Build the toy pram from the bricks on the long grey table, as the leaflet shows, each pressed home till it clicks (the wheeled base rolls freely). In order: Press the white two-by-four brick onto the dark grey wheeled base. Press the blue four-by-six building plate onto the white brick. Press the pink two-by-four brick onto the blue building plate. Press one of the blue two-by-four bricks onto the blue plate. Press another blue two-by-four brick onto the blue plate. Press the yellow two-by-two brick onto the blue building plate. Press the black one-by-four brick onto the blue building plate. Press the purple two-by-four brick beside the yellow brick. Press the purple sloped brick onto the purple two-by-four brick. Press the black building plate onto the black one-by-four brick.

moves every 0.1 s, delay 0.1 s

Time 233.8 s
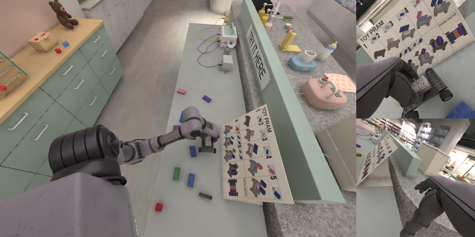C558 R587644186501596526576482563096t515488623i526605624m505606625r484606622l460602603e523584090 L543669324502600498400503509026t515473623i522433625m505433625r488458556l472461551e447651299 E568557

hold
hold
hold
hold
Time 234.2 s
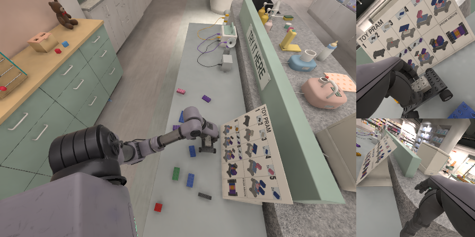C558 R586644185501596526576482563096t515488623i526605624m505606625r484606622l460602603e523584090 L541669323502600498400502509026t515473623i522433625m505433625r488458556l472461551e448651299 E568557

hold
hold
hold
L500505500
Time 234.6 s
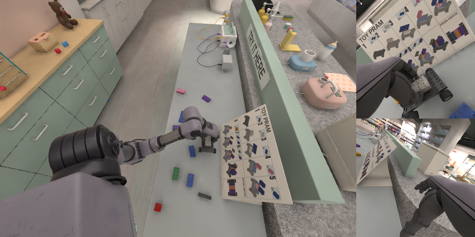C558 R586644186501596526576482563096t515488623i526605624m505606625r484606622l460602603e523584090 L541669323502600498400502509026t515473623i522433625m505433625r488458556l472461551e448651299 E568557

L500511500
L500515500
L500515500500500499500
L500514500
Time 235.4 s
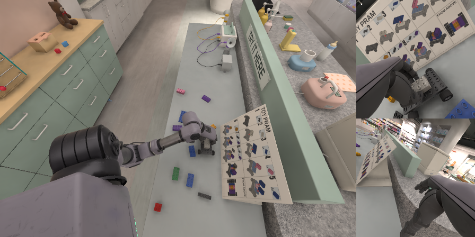C558 R586644186501596526576482563096t515488623i526605624m505606625r484606622l460602603e523584090 L541679324503600498400503509026t515473623i522433625m505433625r488458556l472461551e446652296 E568557

hold
hold
Lt502483496i499508498m500509497r500499500l500499500
L500500500t500498500i500501500m500501500r500499500l500499500
Lt500501500i500499500m500499500r500501500l500501500
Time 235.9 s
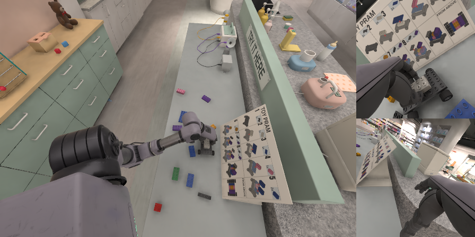C558 R586644186501596526576482563096t515488623i526605624m505606625r484606622l460602603e523584090 L541679324503600498400503509026t515474624i522432625m505433625r488458556l472460551e445652296 E568557

L500500500r500501500l500501500
L500499500t500500499i500499500m500499500
L500498500t500501500i500499500m500499500
L500496500t500504500i500496500m500496500
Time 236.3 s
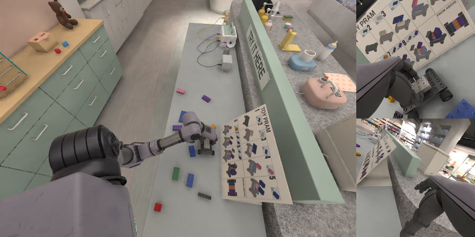C558 R586644186501596526576482563096t515488623i526605624m505606625r484606622l460602603e523584090 L541678323503600498400503509030t515476623i522430626m505431625r488458556l473461551e446652296 E568557

L500494500t500504500
L500489500t500503500r500500502l500500502
L500484500r500501505l500501505
L500482500t500500501r500502506l500502505
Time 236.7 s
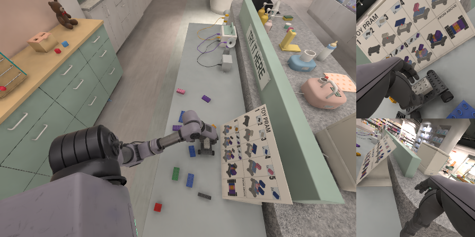C558 R586644186501596526576482563096t515488623i526605624m505606625r484606622l460602603e523584090 L541674323503600498400503509038t515480624i523427626m505427625r488459558l473461553e446651297 E568557

L500484500r500501506l500501505
L500491500r500500505l500500504
hold
Lr500500502
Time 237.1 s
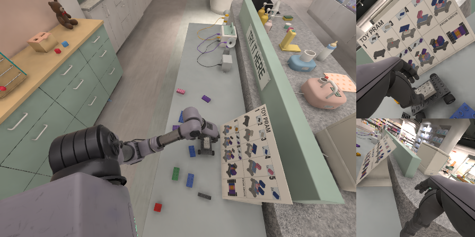C558 R586644186501596526576482563096t515488623i526605624m505606625r484606622l460602603e523584090 L541669323503600498400503509038t515480624i523427626m505427625r489460565l473462559e447651299 E568557

hold
L500500500
Lt500504501i500495501m500504498
Lt500513502i501485502m500517487
Lt500524501i502477501m500525471
Lt501525498i502477498m500524456
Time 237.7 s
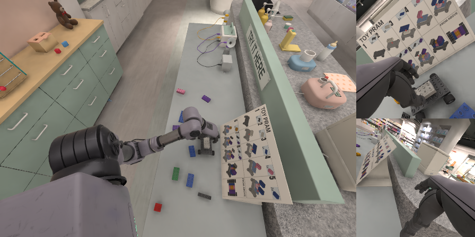C558 R586644186501596526576482563096t515488623i526605624m505606625r484606622l460602603e523584090 L541669323503600498400503509045t515488626i524417628m505438617r489460566l473462559e447651299 E568557

Lt501520497i502483497m500513467
Lm500502482
Lm500500492
hold
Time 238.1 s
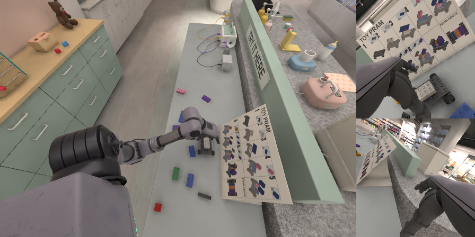C558 R586644186501596526576482563096t515488623i526605624m505606625r484606622l460602603e523584090 L541669323503600498400503509070t515511623i526395625m505456578r489460566l473462559e447651299 E568557

L499500502t500494501i500502500
L494501510t500490501i500505501
L488503521500501500500t499488501i499508501
L482505532500502500500t499489498i499509500
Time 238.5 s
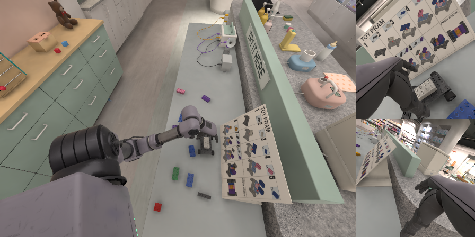C558 R586644185501596526576482563096t515488623i526605624m505606625r484606622l460602603e523584090 L540670326503600498401503509062t516504624i525399625m505456574r489460566l473462559e445650302 E568557

L478506540501502501500t500489493i499510500
L475507545i499510496
L474507546500502500500t500495493i499510491
L474507546500502500500t500497495i500506493
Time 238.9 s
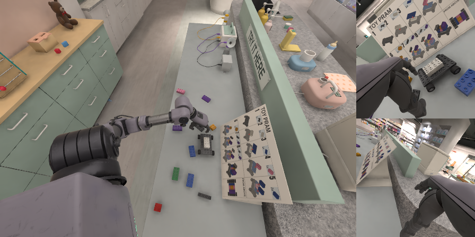C558 R586644186501596526576482563096t515488623i526605624m505606625r484606622l460602603e523584090 L530673344502600499401502512042t515491618i524413624m505456574r489460566l473462559e430635324 E568557

L474507547501502501500i500504493
L475507545501502501500t500496499i500502501
L475507544t500500499i500501498
L477508541501502500500
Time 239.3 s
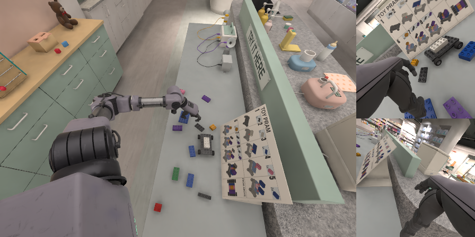C558 R586644186501596526576482563096t515488623i526605624m505606625r484606622l460602603e523584090 L518676364501600499401501515035t515488614i524418617m505456574r489460566l473462559e421614340 E568557

L480509536
L486510524500501501500
L492510512
L497507504
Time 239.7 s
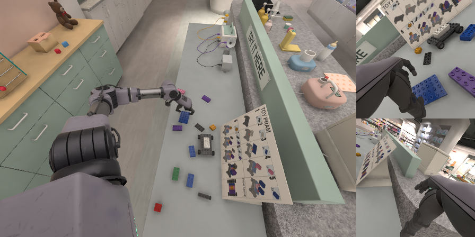C558 R586644186501596526576482563096t515488623i526605624m505606625r484606622l460602603e523584090 L510680378500600500402500517036t515489613i524419615m505456574r489460566l473462559e421608344 E568557

hold
hold
hold
hold
hold
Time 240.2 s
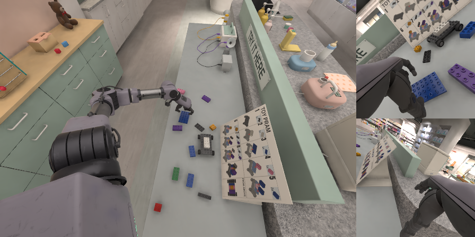C558 R586644186501596526576482563096t515488623i526605624m505606625r484606622l460602603e523584090 L510681379500600500402500517036t515489613i524419615m505456574r489460566l473462559e421608344 E568557

L501506498
L502512495500501500500
L502517495
L501518497
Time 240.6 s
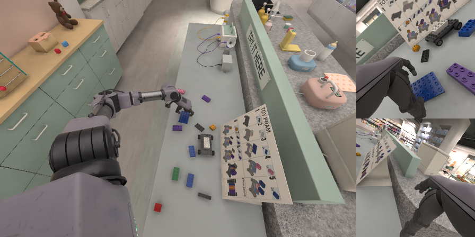C558 R586644185501597526576482563096t515488623i526605624m505606625r484606622l460602603e523584090 L511684377500600500402500518036t515489613i524419615m505456574r489460566l473462559e422612342 E568557

L500515499
L500511500
L500505500
L500502500
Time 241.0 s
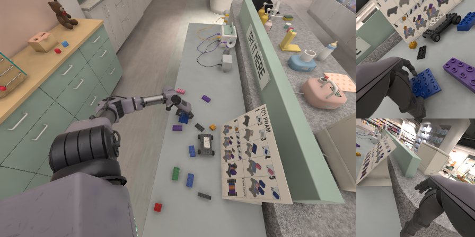C558 R586644186501596526576482563096t515488623i526605624m505606625r484606622l460602603e523584090 L511690377500600500402500518037t516489613i524418615m505456574r489460566l473462559e424618338 E568557

hold
Lt500500501
Lt500495500i500504500
Lt500493499i500506499m500500498r500500499l500500499
Lm500500497r500500498l500500498
Lt500494499
Lm500500498r500500498
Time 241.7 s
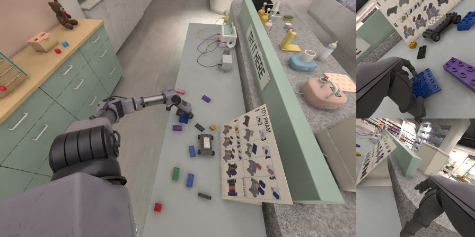C558 R586644186501596526576482563096t515488623i526605624m505606625r484606622l460602603e523584090 L511690377500600500402500518035t515488613i524419615m505456573r489460565l473462558e425619338 E568557

Ll500500499
Lt500493499i499506499m500500499
hold
L499500500t501491499i500507499m500500498r500499498l500500499
L499497500
L500491500t501490498i499509498l500499498
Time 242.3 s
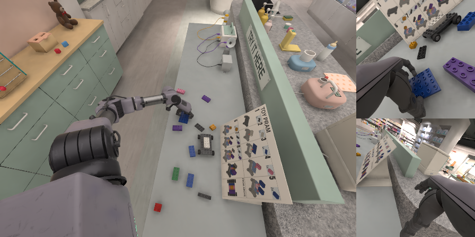C558 R586644186501596526576482563096t515488623i526605624m505606625r484606622l460602603e523584090 L511690377500600500402500518035t515488613i524420615m505456570r489459562l473462556e424618339 E568557

L501482499
L503472496
L505466491500499500500
L513470479500497500500
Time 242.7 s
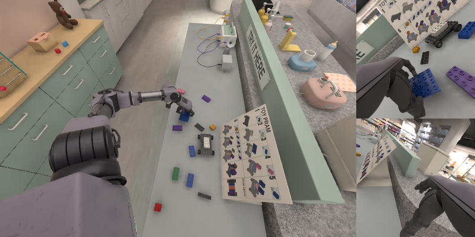C558 R586644186501596526576482563096t515488623i526605624m505606625r484606622l460602603e523584090 L512678375500600500402500517034t514487613i524420615m505456569r488459561l473461555e420607344 E568557

L520477467499496500500
L525487458499495500500t501490499i499510498m500500499r500500499
L526496457500495500500
L528499455500494499500
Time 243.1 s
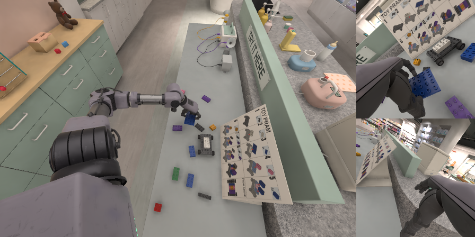C558 R586644186501596526576482563096t515488623i526605624m505606625r484606622l460602603e523584090 L522672358499600500401499510033t514486613i524420615m505456568r488459560l473461555e421616339 E568557

L527499457500494499500
L527500457500494500500
L526500458500495500500
L524501461500495500500
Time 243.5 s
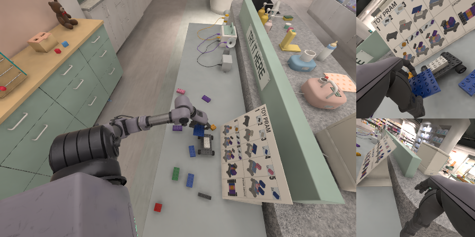C558 R586644185501597526576482563096t515488623i526605624m505606625r484606622l460602603e523584090 L534672340500600500400500502033t514486613i524420615m505456568r488459560l473461555e434641317 E568557

L521502466500496500500
L517503472500497500500
L513504479500497501500t502490498i499511498m500500499
L508506488t502489497i499511497r500500499l500500499
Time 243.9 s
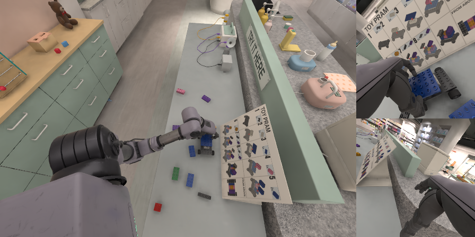C558 R586644185501597526576482563096t515488623i526605624m505606625r484606622l460602603e523584090 L541672328501600500400501496032t514486613i524421615m505456568r488459560l473461555e446651300 E568557

L504507494
Lt501494498i500505498m500500499
Lt501492496i500508495
L500500500t500496497i500504496m500500501r500500501l500500501
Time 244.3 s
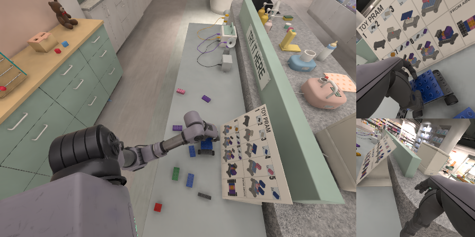C558 R586644186501596526576482563096t515488623i526605624m505606625r484606622l460602603e523584090 L542675326500600500400500495016t516475610i523432612m505456567r488459559l473461554e450653292 E568557

Lt500497498m500500502r500500502
Li500501499m500500503l500501502
Lt500499500r500500502
Li500503499
Lt500498500i500503499m500500501l500500501
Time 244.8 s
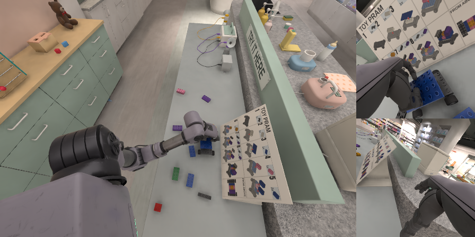C558 R586644186501596526576482563096t515488623i526605624m505606625r484606622l460602603e523584090 L542675325500600500400500495009t516470607i523435609m505456569r489459561l473462555e450653292 E568557

Lt500498500i500503499
Lt500498500i500503499
L500500500501500500500
L502500499503500501500t499500500i500501499m500500501r500501501l500500501
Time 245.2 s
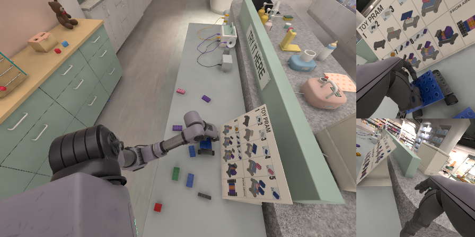C558 R586644186501596526576482563096t515488623i526605624m505606625r484606622l460602603e523584090 L542675325500600500400500495007t516468607i522437609m505456570r489459562l473462556e450653292 E568557

L504500498505499502500t500502501i500499500m500500503r500501503l500500502
L505501498506499502500t499504501m500500504r500501504l500501503
L504502498506499502500t500504501i500498501
L503503499506500502500t500504501l500500501
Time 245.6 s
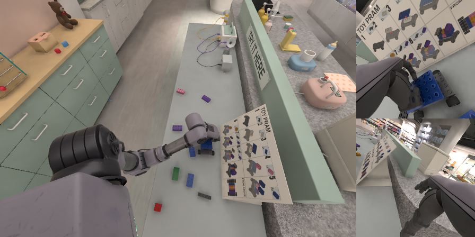C558 R586644185501597526576482563096t515488623i526605624m505606625r484606622l460602603e523584090 L544675325498600506400498494008t516470608i522436609m505456573r489460565l473462558e455654287 E568557

L504502499506500501500
L503501499t500501500
Lt500499500
L499500501501500501500t500499500
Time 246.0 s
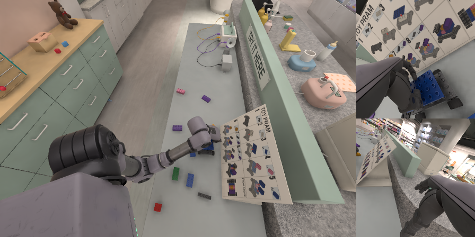C558 R586644185501597526576482563096t515488623i526605624m505606625r484606622l460602603e523584090 L545676325496599513400497494013t516473608i523435610m505456574r489460566l473462559e458655280 E568557

hold
hold
hold
L499499500500499500500
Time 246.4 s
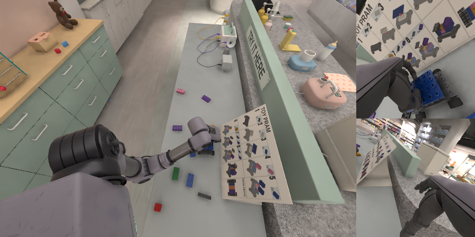C558 R586644186501596526576482563096t515488623i526605624m505606625r484606622l460602603e523584090 L545676325495599514400496494012t516472608i523435610m505456574r489460566l473462559e459655280 E568557

L498499500i500500499
L498500500
L499502500
L500503500i500501500
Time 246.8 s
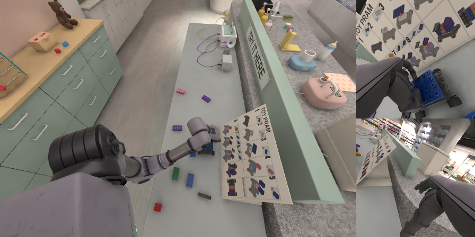C558 R586644186501596526576482563096t515488623i526605624m505606625r484606622l460602603e523584090 L544675325495599514400496493012t516472608i523434610m505456574r489460566l473462559e458655280 E568557

L500503500
L500502500
hold
Li500501499
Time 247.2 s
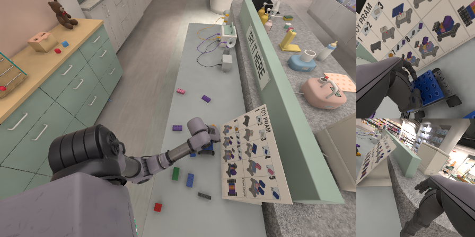C558 R586644186501596526576482563096t515488623i526605624m505606625r484606622l460602603e523584090 L544676325495599514400496493012t516472608i523434610m505456574r489460566l473462559e458655280 E568557

hold
hold
hold
L500500500i500502500
L500498500
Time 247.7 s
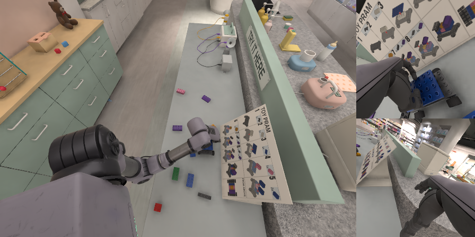C558 R586644186501596526576482563096t515488623i526605624m505606625r484606622l460602603e523584090 L544676325495599514400496493012t516472608i523434610m505456574r489460566l473462559e458655280 E568557

L500498499
Li500501499
L501501499
hold
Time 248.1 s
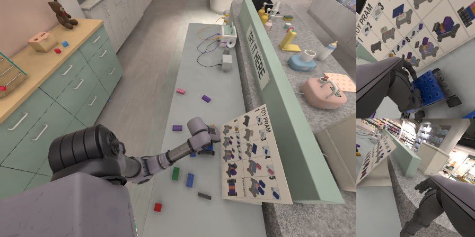C558 R586644186501596526576482563096t515488623i526605624m505606625r484606622l460602603e523584090 L544676325495599514400496493011t516472608i522436610m505456574r489460566l473462559e458655280 E568557

L500501500
L500502500t499501500
Li500500499
hold
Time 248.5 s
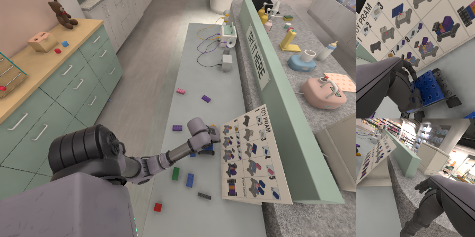C558 R586644186501596526576482563096t515488623i526605624m505606625r484606622l460602603e523584090 L544676325495599514400496493011t515472608i522436609m505456574r489460566l473462559e458655279 E568557

Lt500501501
hold
hold
L500499500
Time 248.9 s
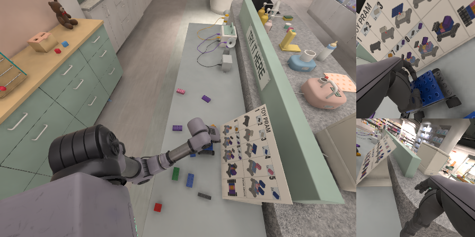C558 R586644186501596526576482563096t515488623i526605624m505606625r484606622l460602603e523584090 L544677325495599514400496493011t515472608i522435609m505456574r489460566l473462559e458655279 E568557

L500498500i500499500
Lt500501501
L501499501500499500500t500501501
L501500501i500501500
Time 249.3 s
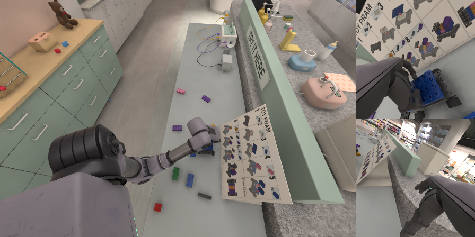C558 R586644186501596526576482563096t515488623i526605624m505606625r484606622l460602603e523584090 L544676325495599514400496493012t515473609i523434609m505456574r489460566l473462559e458655279 E568557

hold
L500501500
L500502500
hold
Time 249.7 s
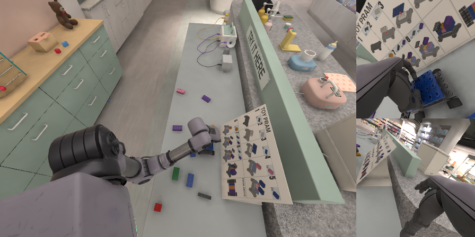C558 R586644186501596526576482563096t515488623i526605624m505606625r484606622l460602603e523584090 L545676325495599514400496492012t515473609i523435610m505456574r489460566l473462559e459655279 E568557

Lt500500501
Lt501499500
hold
Li500502499
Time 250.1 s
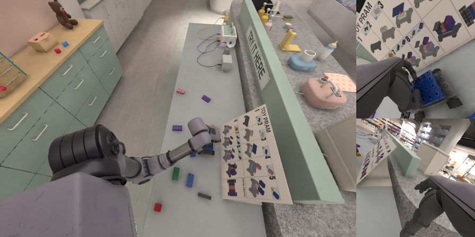C558 R586644186501596526576482563096t515488623i526605624m505606625r484606622l460602603e523584090 L545676325495599514400496492012t515473609i523434610m505456574r489460566l473462559e459655279 E568557

hold
hold
L499500500
L499499500
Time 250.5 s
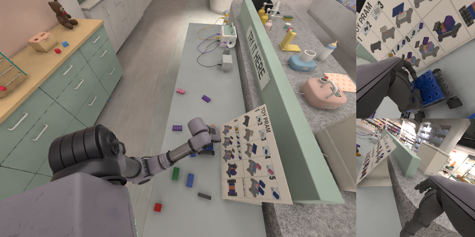C558 R586644186501596526576482563096t515488623i526605624m505606625r484606622l460602603e523584090 L545676325495599514400496492012t516472608i523435610m505456574r489460566l473462559e459655279 E568557

L499499499
hold
hold
L500501500t500499500
hold
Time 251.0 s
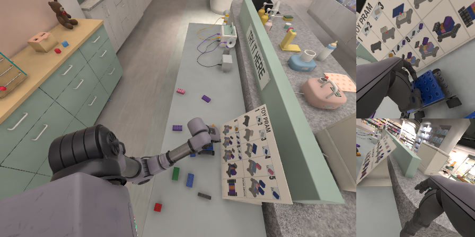C558 R586644186501596526576482563096t515488623i526605624m505606625r484606622l460602603e523584090 L544676325495599514400496492011t516472609i522435610m505456574r489460566l473462559e458655279 E568557

L500502500
hold
Lt499501500
hold
